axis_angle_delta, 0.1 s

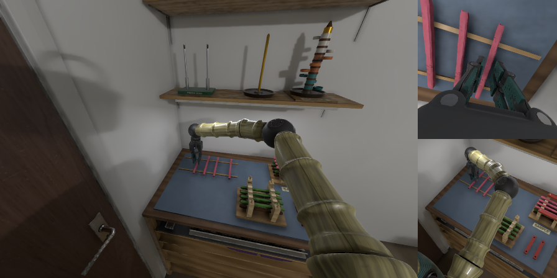R 913 -10 71, 0 0 -100, 31 95 0, 23. Base. Camera 139 -10 693, 86 -9 -51, -11 -99 0

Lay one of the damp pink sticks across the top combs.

position: 1.2 -0.3 -1.6; rotation: -0.02 -0.04 -1.00 0.4
base: 0.0 0.0 0.0
